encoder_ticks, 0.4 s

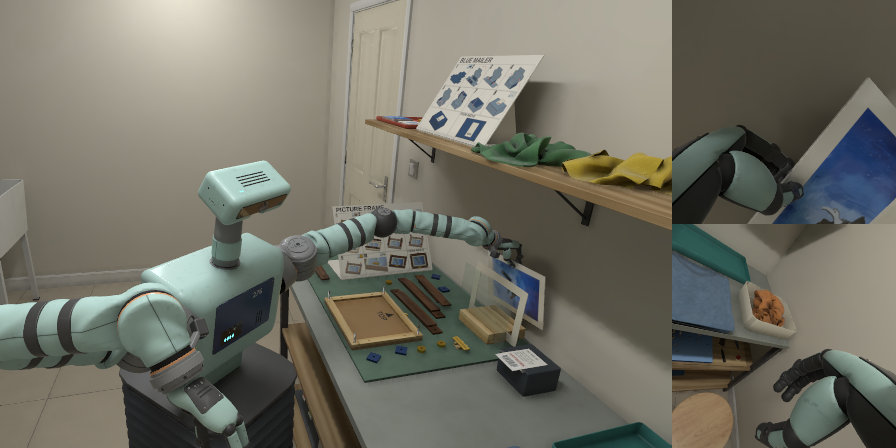R joints 65 119 -31 123 128 -79 57, 408 -356 1154, 0 0 -100, 100 3 0, 33, tips 13 17 105, 20 62 105, 6 62 105. L joints 85 92 -88 50 78 -40 60, 554 775 1073, 26 33 -91, -57 -70 -42, 0, tips 14 -33 104, 20 -44 105, 6 -43 105. Torso joints 218. Base. Camera 756 -665 1635, -50 80 -33, 84 54 5
2785,3407,1698,3448,3503,1144,2696,33,13,17,105,20,62,105,6,62,105,3015,3099,1042,2614,2934,1594,2732,0,14,-33,104,20,-44,105,6,-43,105,218,0,0,2048

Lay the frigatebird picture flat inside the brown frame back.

2785,3408,1698,3448,3504,1145,2695,33,13,17,104,20,62,105,6,61,105,3027,3103,1050,2613,2942,1579,2719,0,15,-47,98,18,-38,103,4,-36,101,218,0,0,2048
